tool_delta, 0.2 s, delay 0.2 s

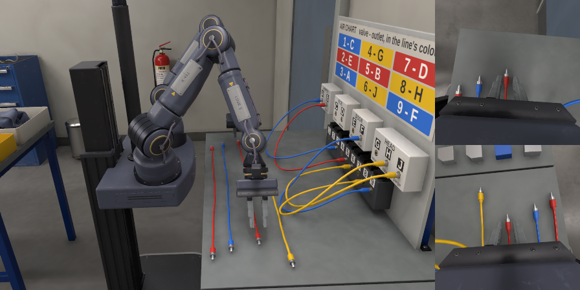R 92 587 797, 1 87 -50, -100 0 -2, 24. L 76 587 1451, 0 86 51, 100 0 0, 24. Base. Camera 639, -1 40 92, 100 3 0

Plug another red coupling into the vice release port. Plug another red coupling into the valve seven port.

R494501511500500501500 L495499509502499497500 B500500500
